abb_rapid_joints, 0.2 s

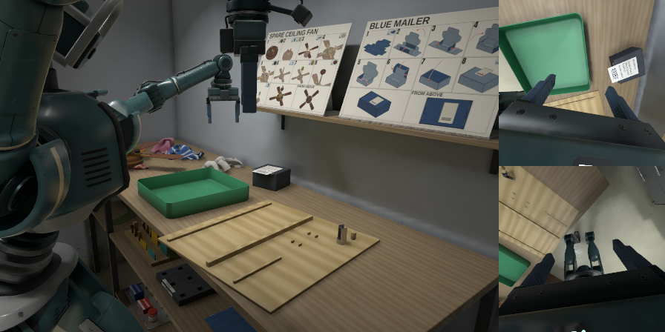R joints 151 20 -121 84 -35 95 -130, 405 -98 424, 0 0 -100, 0 -100 0, 110. L joints 145 82 -121 61 84 -113 -103, 338 667 286, 0 0 -100, 98 20 0, 95. Torso joints 358. Base. Camera 383 -700 477, 4 96 -26, 100 -4 1
T_ROB_R: MoveAbsJ [150.5,20.2,-120.8,83.8,-35.5,95.4,-129.8], vmax, fine, tool0;
T_ROB_R: g_MoveTo 110.0;
T_ROB_L: MoveAbsJ [144.7,81.9,-121.2,60.7,84.3,-113.2,-102.6], vmax, fine, tool0;
T_ROB_L: g_MoveTo 94.6;
Set_torso [358.4];
Set_base [0.0,0.0,0.0];

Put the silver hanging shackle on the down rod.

T_ROB_R: MoveAbsJ [150.4,20.2,-120.8,83.7,-35.5,95.4,-129.9], vmax, fine, tool0;
T_ROB_L: MoveAbsJ [144.6,81.7,-121.2,60.7,84.4,-113.2,-102.5], vmax, fine, tool0;
Set_base [23.3,-29.1,-2.7];
